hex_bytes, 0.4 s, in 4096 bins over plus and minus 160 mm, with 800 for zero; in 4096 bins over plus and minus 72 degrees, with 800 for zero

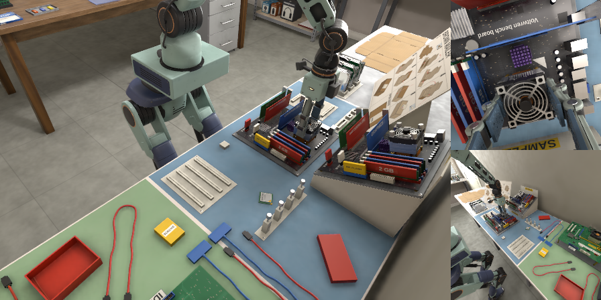R 281 570 727, 1 100 0, 68 0 74, 56. Base. Camera 630, 3 69 73, 100 -5 0

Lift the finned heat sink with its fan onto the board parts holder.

7FE8017FA800800800A97800800800
